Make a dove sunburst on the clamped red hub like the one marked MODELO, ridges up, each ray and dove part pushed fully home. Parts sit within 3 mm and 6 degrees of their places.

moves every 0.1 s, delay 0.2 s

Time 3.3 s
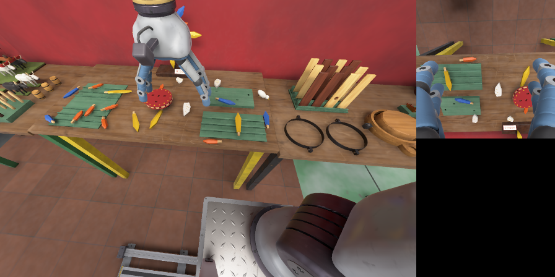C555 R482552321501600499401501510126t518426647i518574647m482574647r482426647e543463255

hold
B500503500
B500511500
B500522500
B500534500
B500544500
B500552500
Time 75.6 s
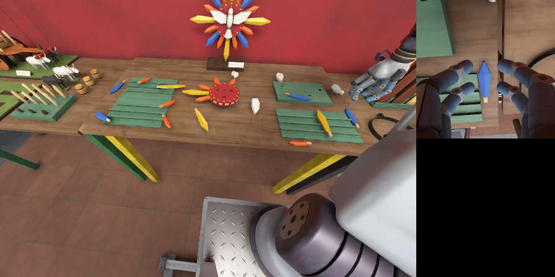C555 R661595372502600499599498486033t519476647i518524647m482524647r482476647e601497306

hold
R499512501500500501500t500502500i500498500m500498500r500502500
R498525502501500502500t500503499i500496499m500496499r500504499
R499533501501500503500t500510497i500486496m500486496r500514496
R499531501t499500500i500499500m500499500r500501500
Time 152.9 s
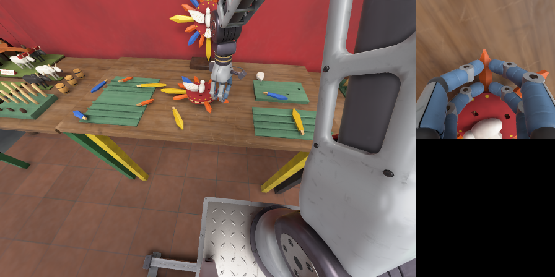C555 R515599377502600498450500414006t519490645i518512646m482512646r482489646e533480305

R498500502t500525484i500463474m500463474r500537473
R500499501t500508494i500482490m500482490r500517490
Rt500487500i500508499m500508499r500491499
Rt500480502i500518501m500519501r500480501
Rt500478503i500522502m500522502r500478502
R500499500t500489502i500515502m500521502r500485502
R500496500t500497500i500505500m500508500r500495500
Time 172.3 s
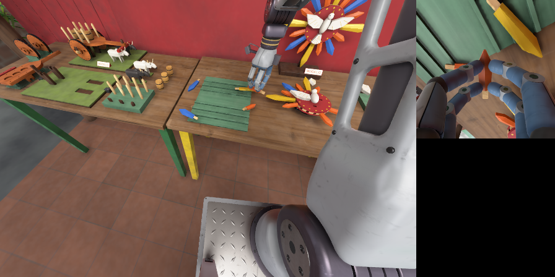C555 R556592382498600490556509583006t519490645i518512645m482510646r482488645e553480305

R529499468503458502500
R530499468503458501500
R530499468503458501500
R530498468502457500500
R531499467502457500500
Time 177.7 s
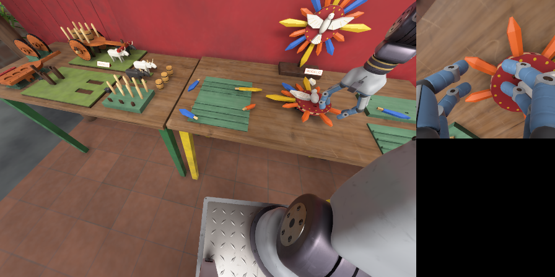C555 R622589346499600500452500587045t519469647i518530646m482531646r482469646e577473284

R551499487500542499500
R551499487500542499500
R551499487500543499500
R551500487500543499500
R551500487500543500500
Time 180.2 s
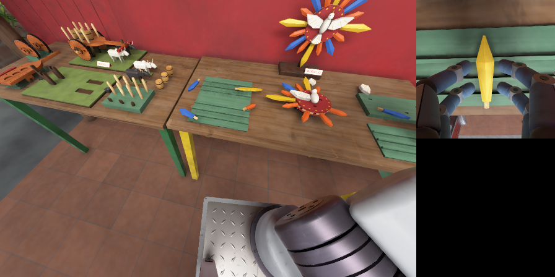C555 R710605323497600501597503476037t519473646i518526646m482526646r482474646e630511285

Rt500499500
R500500500
hold
Rt500501500i500499500m500499500r500501500
Rt500505500i500496500m500495500r500505500
hold
Rt500505500i500496500m500495500r500504500
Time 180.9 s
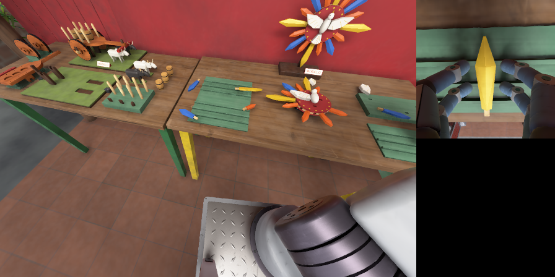C555 R710606323498600501597503476040t519472646i518528646m482528646r482472646e630512285

Rt500505500i500496500m500495500r500504500
Rt500505500i500496500m500495500r500504500
Rt500505500i500496500m500496500r500504500
Rt500505500i500496500m500495500r500504500
Rt499500500i500496500m500495500r500504500
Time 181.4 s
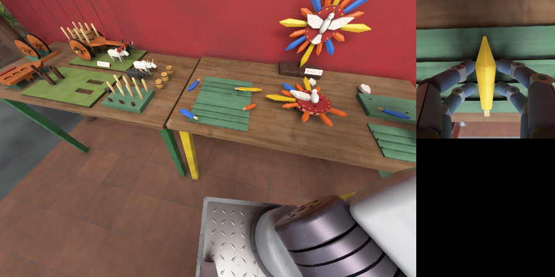C555 R710606323498600501597503476026t519480646i518522646m482520646r482479646e630512285

Rt500499500i500501500m500499500r500504500
Rm500501500r500504500
Rt500508498i500491498m500491497r500508498
R500500500i500490497r500508497
R500496500
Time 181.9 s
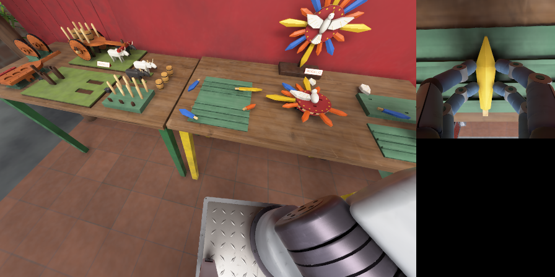C555 R710606323498600501597503476025t518480647i518521646m482519647r482483647e630512285

R498490500t500504499i500493498m500492498r500506498
R492476500500498500500t500505498i500492498m500492497r500508497
R483467501500492500500i500491497m500490497r500509497
R468472502500479499500t500507498i500490497m500489496r500511496
R455484502500467499500t500508497i500489496m500488495r500512495
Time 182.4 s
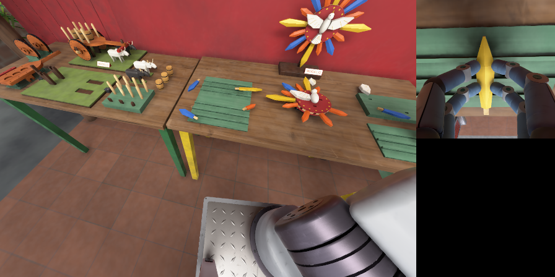C555 R706597323498600501598502481014t518486646i518516646m482514646r482485646e626505284

R451493501500460500500i500487495m500487494r500513494
R453498501500457500500t500509496i500486494m500485494r500515494
R454499501501456500500t500510495i500485493m500484493r500516493
R454499502501455499500t500511495i500483493m500483492r500517492
R455499502500456499500t500512495m500482492r500519492
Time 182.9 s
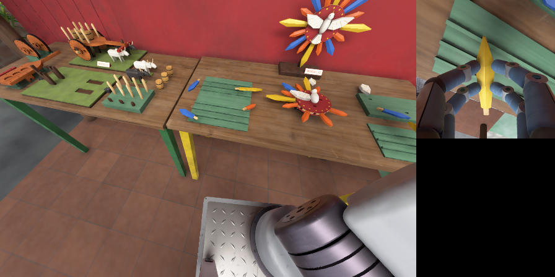C555 R684593324499600501590501543014t518486646i518516646m482514646r482485646e609488282

R455499502499456500500t500513495i500481492m500480491r500520491
R455499501500456500500t500514494i500480491m500479490r500521490
R455499502500456500500t500515493i500478490m500478489r500522489
R454499502500456500500i500477489m500477488r500523488
R454500502500456500500t500516492i500476488m500476487r500525488
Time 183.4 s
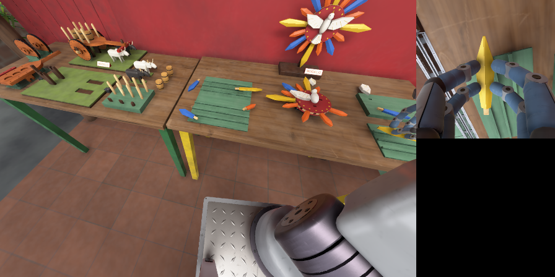C555 R660592325499600501530499595014t518486646i518516646m482514646r482485646e593477279

R455499501500456500500t500517492i500475488m500474487r500526487
R455499502500456500500t500518491i500474487m500473486r500527486
R455499502500456499500t500519491i500473486m500472485r500528485
R454499502499456499500t500520490i500471485m500471484r500529484
R453499502499456500500i500470484m500470483r500530483
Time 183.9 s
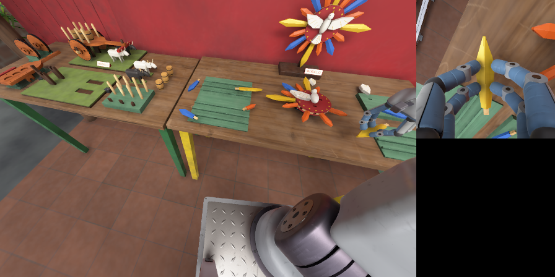C555 R633592326500600501444499583014t518486646i518516646m482514646r482485646e579471275

R452501502500457500500t500521489i500469483m500469482r500531483
R450507503500464500500t500522488i500468482m500468481r500532481
R450513505500474501500t500523487i500467481m500467480r500533480
R467517505500486501500t500524487i500466480m500466479r500534479
R487516504i500465479m500465478r500535478
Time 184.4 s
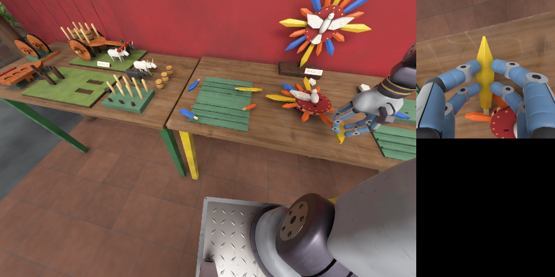C555 R607595327500600500404500528013t518486646i518516646m482514646r482485646e567467272

R497512503t500525486i500464478m500464477r500536478
R499506502t500522489i500469483m500468482r500532482
R500502501
hold
hold
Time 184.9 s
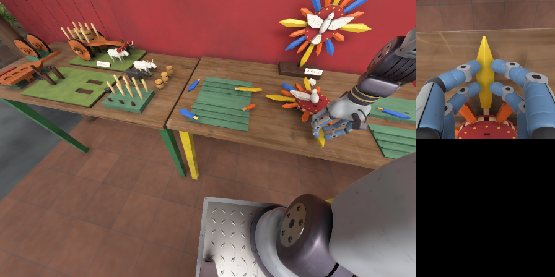C555 R603600329500600500403500524013t518486646i518516646m482514646r482485646e567468275

R502498505499500500500
R503497509498499499500
R502498509
R501499506
R501500505
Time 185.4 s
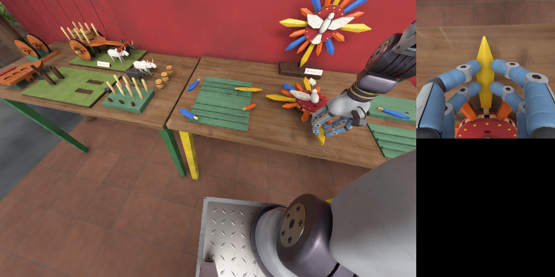C555 R604599332501600498403501523013t518486646i518516646m482514646r482485646e568468277

R501500505
R502500505
R502500505
R502500507t500525486i500465479m500464478r500536478
R502500507t500528484i500461475m500461474r500539475
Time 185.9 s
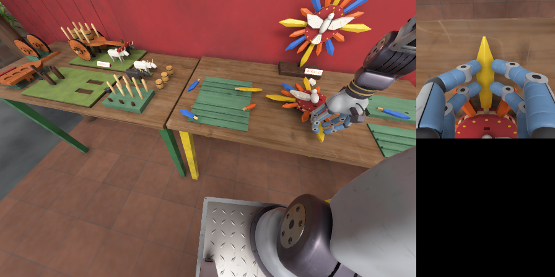C555 R605599334501600498403501523013t518486646i518516646m482514646r482485646e569469279

R502500507t500530481i500458471m500457469r500543470
R502500508
R502500508
R502500508
R502500508
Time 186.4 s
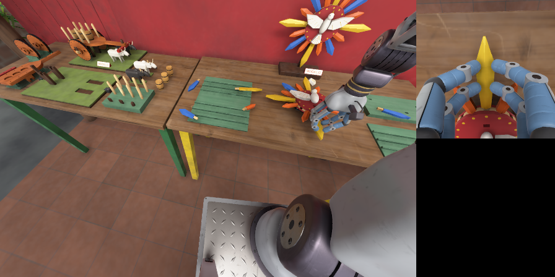C555 R605599336501600498403501523013t518486646i518516646m482514646r482485646e569470281

R502500508
R502500506
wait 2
R502500503t500527484i500461475m500461474r500539474
R501499501t500512493i500479489m500479489r500521489
Rt500493500i500502499m500504499r500497499
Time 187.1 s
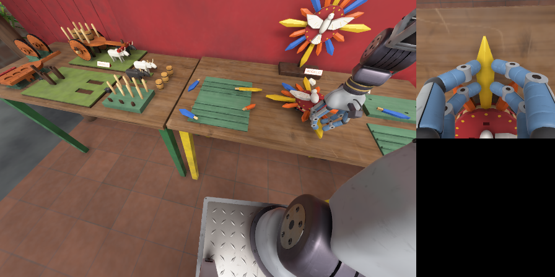C555 R606599338500600498403501523013t518486646i518516646m482514646r482485646e570470282

R501499501500500500500t500486501i500511501m500514501r500488501
Rt500485502i500514501m500516501r500486501
R500499500t500491501
R500496500t500498500i500505500m500505500r500495500
R498491500i500501500m500501500r500499500
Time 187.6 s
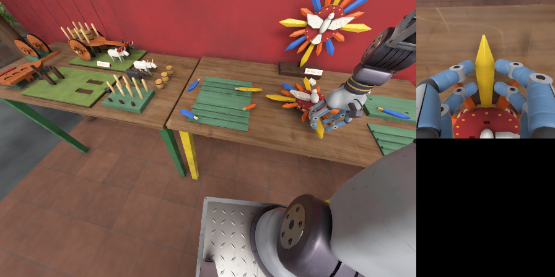C555 R606599338500600498403501523039t518472647i518527646m482527647r482473647e570470281

R490485500i500499500m500499500r500501500
R479481501500498500500
R463484503501494498500
R449491503502490496500
R441496503503486495500
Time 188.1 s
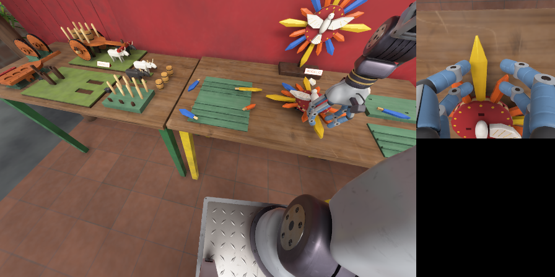C555 R600592338501600498402501521039t518472646i518528646m482528646r482472646e563467275

R440499504504483494500
R440500504504482494500
R440500503503482494500
R440500503502482493500
R440500503502482492500
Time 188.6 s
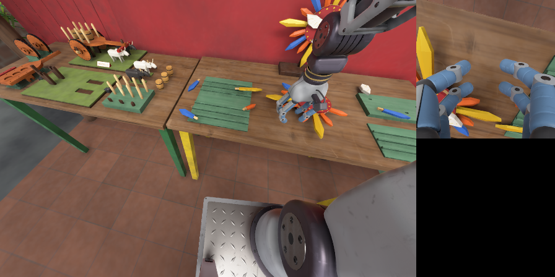C555 R569590340512599506401513493039t518472646i518528646m482528646r482473646e551464267

R440500504502482492500
R440500503501482492500
R441500503500482492500
R441500503500482492500
R441501503499483491500
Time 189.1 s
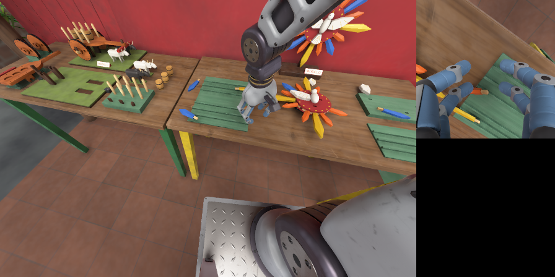C555 R534590343526595516414530459039t518472646i518528646m482528646r482473646e542465268

R440501504499483491500
R440501504499483490500
R441500503499484490500
R441501504499486492500
R444502504498489494500
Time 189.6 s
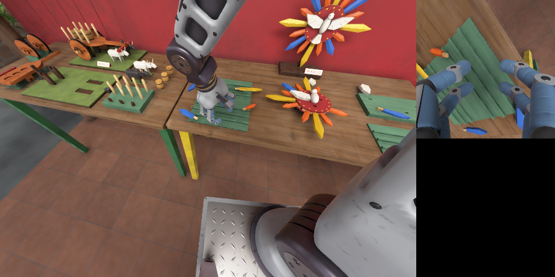C555 R506590345536590524435542437039t518472646i518528646m482528646r482473646e525469277

R456507505499493496500
R471510505
R486507503
R496502501500500500500
R500500500
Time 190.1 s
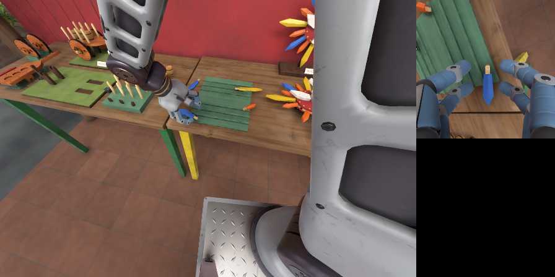C555 R483593347540587527448546428039t518472646i518528646m482528646r482473646e511476282

hold
R501501501t500501500i500499500m500499500r500501500
R502505503499500501500t500504500i500496500m500495500r500505500
R503509506t500504500
R505515508498501501500i500496499m500496499r500504499
R507519509497501501500t500511497i500483495m500483495r500517495
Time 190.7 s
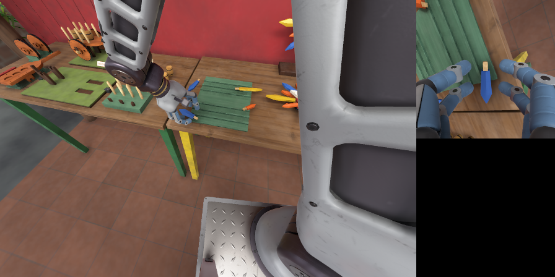C555 R483594348540588527448545428035t518475646i518526646m482525646r482475646e510477284

R508521509497501501500t500501500i500499500m500499500r500501500
R508520507t500506498i500492498m500492498r500508498
R507516505t500495502i500507503m500508503r500492503
R504510503m500506502r500494502
R502504501
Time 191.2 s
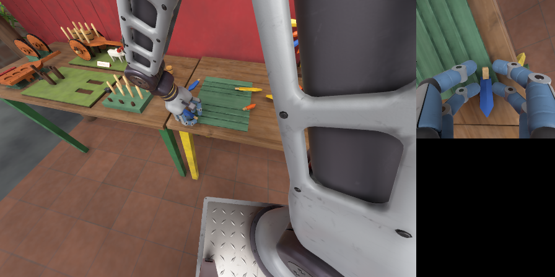C555 R487605352539589523447542427019t518481645i518517645m482516645r482484645e508481291

hold
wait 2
R500500500t500504500i500496500m500496500r500504500
Rt500506500i500495500m500495500r500505500
Ri500494500m500494500r500505500
Rt500506500i500494500m500494500r500505500
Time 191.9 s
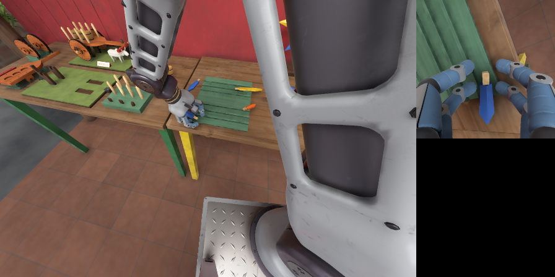C555 R488606353539589523447542427025t518479647i518521647m482521647r482479647e508481291

Rt500505500i500494500m500494500r500505500
Rt500505500i500494500m500494500r500506500
Rt500505500i500494500m500499500r500501500
Rt500505500i500494500
Rt500505500i500494500
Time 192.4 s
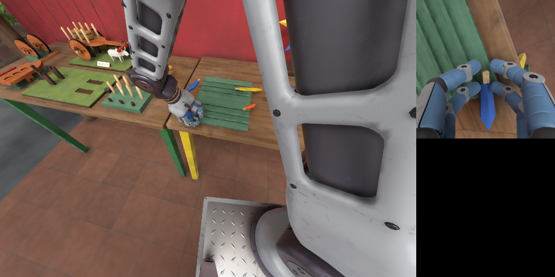C555 R488606353539589523447542427008t518488647i518512647m482513647r482486647e508481291

Rt500505500i500494500
Rt500502499i500496498m500494498r500506498
Rt500507497i500490495m500487496r500513496
R498500501i500490495m500487496r500513496
R494499502t500504498i500495498m500493498r500506498
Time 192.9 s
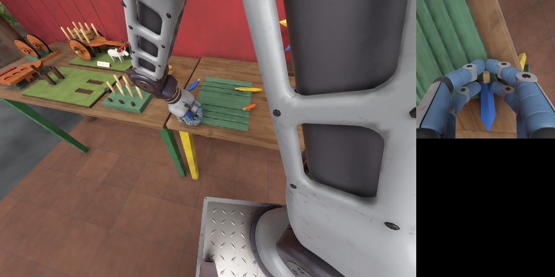C555 R488606353539589523447542427000t518493647i518506647m482512647r482487646e508481291

R489499503
R486499503
R487500503t500503499
R491500502
R494500501i500496498
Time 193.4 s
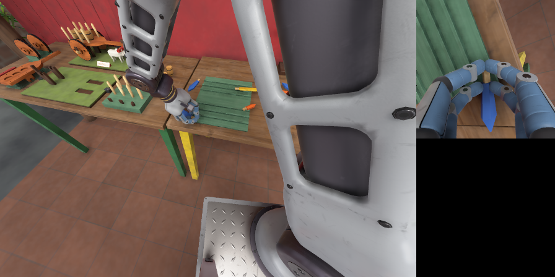C555 R483606354539589523447542427000t518493646i518506647m482513647r482488646e505483292

Rt500503498
hold
hold
hold
Rt500501500i500498499m500494498r500504499
Rt500492500i500507500m500502499r500497500
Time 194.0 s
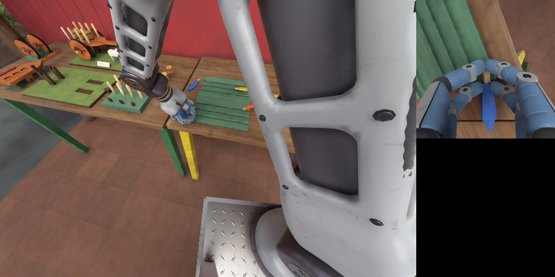C555 R481606354539589523447542427000t518493646i518506646m482513647r482488646e504483292

Rt500484500i500517500m500510499r500489500
Rt500482500i500519500m500512499r500487500
Rt500488500m500511500
Rt500495500m500506500
hold
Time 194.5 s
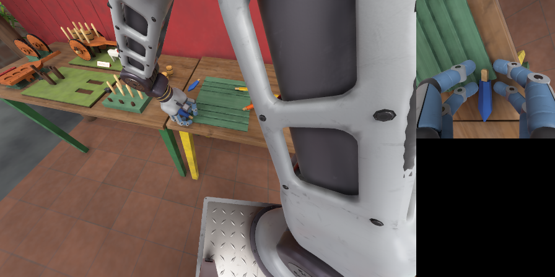C555 R481606354539589523447542427032t518475646i518523646m482523646r482477646e504483292

Rt500501500
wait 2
R497490499501505502500t500496500i500504500m500504500r500496500
R494480498503511504500
R494480499507523508500
R496488501511534512500
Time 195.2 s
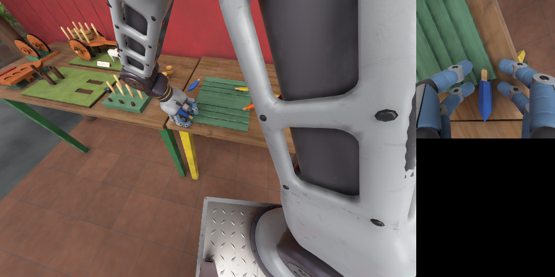C555 R480603354538590522442542430038t518473646i518527646m482527647r482473647e506482291

R497491502512540513500r500499500
R496492502511541513500
R495493503510541513500
R495494504509541512500
R495494505509542511500
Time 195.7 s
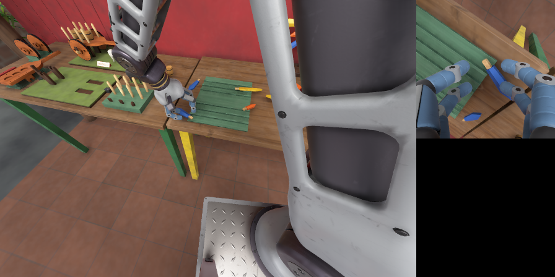C555 R477597354532593517406534489043t518471646i518530646m482529647r482471647e509480290

R495495505508542511500
R495495505508542511500
R495496506507543510500
R494496506506543509500
R495498506505543508500
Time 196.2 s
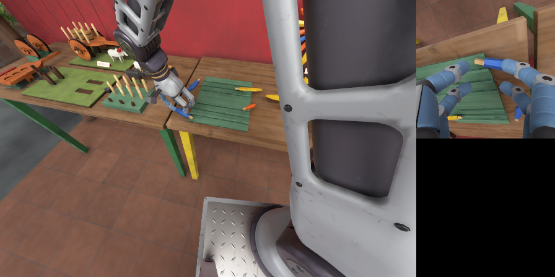C555 R474593357523597510429509570043t518471646i518530646m482529647r482471647e511480292

R495498506505543508500
R495498507504543508500
R494498507503543507500
R494498507502544506500
R494498507502544506500
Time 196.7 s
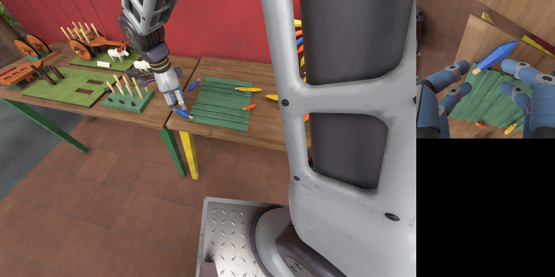C555 R471592360515599504492497600043t518471646i518530646m482529647r482471647e512481295

R495500508502542505500
R494505508501533503500
R493508508500523502500
R495506505500512502500
R499502502500504501500
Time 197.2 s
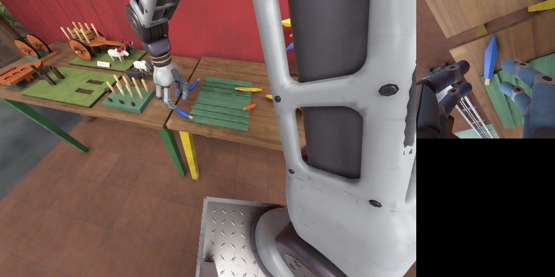C555 R468593364509600499560496580043t518471646i518530646m482529647r482471647e511484299

hold
R500500500
R501502500t500501500i500499500m500499500r500501500
R505511502t500502499i500496499m500496499r500504499
R510522504499499501500t500507499i500490498m500489498r500511498
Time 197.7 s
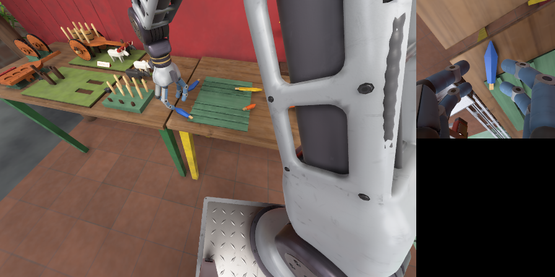C555 R467594365507600498565497576043t518471646i518530646m482529647r482471647e511484300

R510530503t500500501i500499500m500499500r500501500
R507530501500500501500t500499501i500502501m500503501
R503523500500500501500r500495501
R501512500t500499500
R501505500
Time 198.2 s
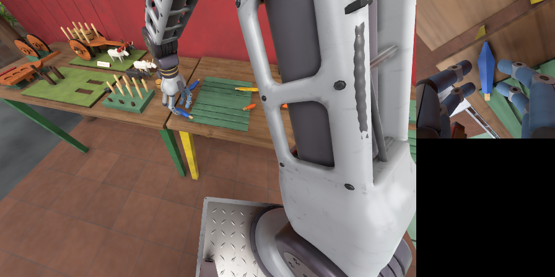C555 R471607366506600497565498576037t518473647i518526646m482526646r482474646e510488305

hold
R500500500
hold
Rt500502500i500499500m500498500r500501500
Rt500505500i500495500m500495500r500505500
Rt500505500m500495500
Rt500505500i500495500m500495500r500505500
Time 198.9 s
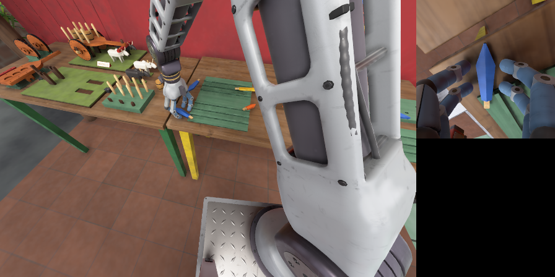C555 R471609366505600497564499576038t518473647i518527646m482527647r482473646e510489306

Rt500505500i500495500m500495500r500505500
Rt500505500i500495500m500495500r500505500
Rt500505500i500495500m500495500r500505500
Rt500501500i500501500m500495500r500505500
Ri500501500m500495500r500505500
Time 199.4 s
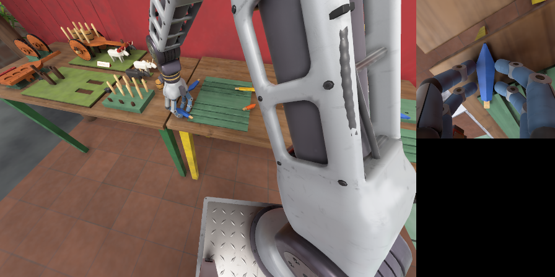C555 R471609366505600497564499576023t518481647i518520647m482519647r482481646e510489306

Rm500499500r500505501
Rt500507497i500491497m500491496r500508497
Rt500508497i500490497m500490496
R500500500t500506498
R500498500t500503500r500506498
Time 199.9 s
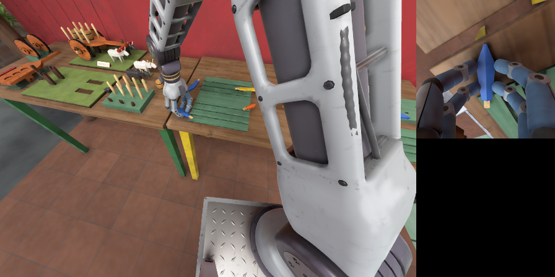C555 R471608366505600497564499576014t518486645i518516645m482514645r482487646e510488305

R501491500t500503499i500494498m500492498r500507497
R503478500500499500500t500504499i500493498m500491497r500509497
R509468499500498500500t500505498i500491497m500490496r500510496
R527469496500494501500t500506497i500490496m500489495r500512495
R544478493500488501500t500507497i500489496m500488495r500513495
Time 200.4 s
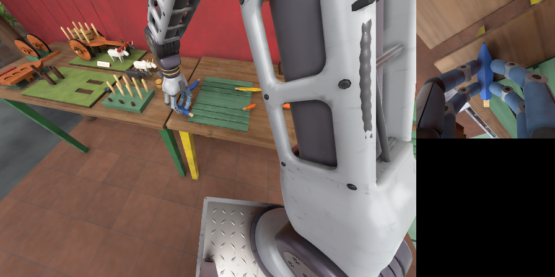C555 R473600366505600497563499577012t518486645i518515645m482513646r482486646e513485302

R554488493499483501500t500508497i500488495m500486494r500514494
R556495493499480500500t500509496i500486494m500485493r500516493
R557498492500480500500t500510496i500485494m500484493r500517493
R557498492500479501500t500511495i500484493m500483492r500518491
R557498492499479501500t500512495i500483492m500481491r500519491
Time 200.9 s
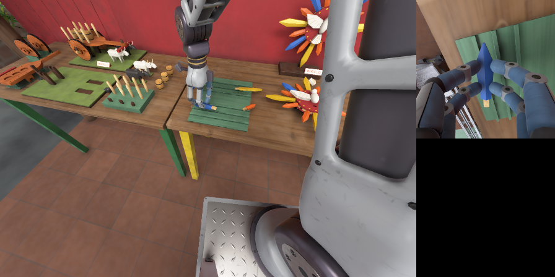C555 R500594362504600498537500593012t518486645i518515645m482513645r482486646e529475293

R557498492500479500500t500513494i500481491m500480490r500521490
R557498492500479500500
R557499492500479500500t500514493i500479490m500478489r500523488
R557499493500479500500t500515493i500478489m500477488r500524488
R557498492500479500500t500516492i500477488m500476487r500525486
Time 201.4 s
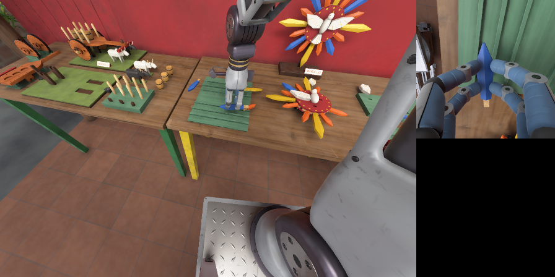C555 R530593357502600499499501600012t518486645i518515645m482513645r482486646e542470286

R557498492500479500500t500517492i500475488m500474487r500526486
R557498492500479500500t500518491i500474487m500473485r500528485
R557499492500479500500i500473486m500472485r500529484
R557501493500481500500t500519490i500472485m500471484r500530483
R555507494500486499500t500520490i500471484m500470483r500531482
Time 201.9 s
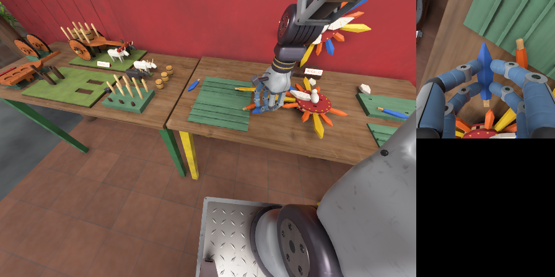C555 R564592352500600500459500591012t518486645i518515645m482513646r482486646e553468281

R549514496500491499500t500521489i500470483m500469481r500532481
R531517498t500522488i500469482m500468480r500533480
R514516501i500468481m500467480r500534479
R504511501t500523487i500467480m500466478r500535478
R502506501t500524487i500466480m500465478
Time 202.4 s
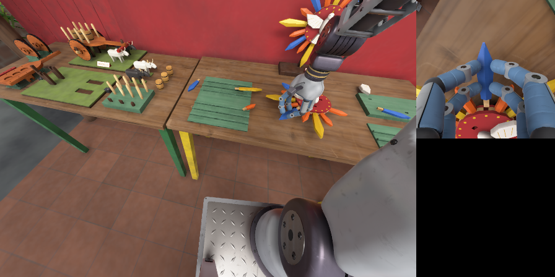C555 R581598351499600500449500586012t518487645i518515645m482513646r482486646e561470286

Rt500525486i500465478m500464477r500537476
Ri500464477m500463475r500538475
Rt500526484i500463476r500539474
Rt500527484i500462475m500461473r500539473
Ri500461474r500540472
R504498503498500500500t500528483i500460473m500460471r500541471
R508497506497500500500t500529482i500459472m500459470r500542470
